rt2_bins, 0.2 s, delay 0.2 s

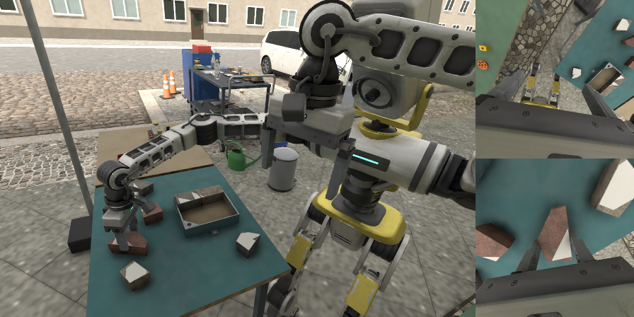R 551 -419 43, 0 1 -100, 76 65 0, 54. L 403 -26 373, 0 0 -100, 0 -100 0, 110. Base. Camera 721 123 582, -66 -58 -48, -68 73 5

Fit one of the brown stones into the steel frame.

0 121 130 138 128 128 102 152 128 128 128 128 128 128 0 128 128 128
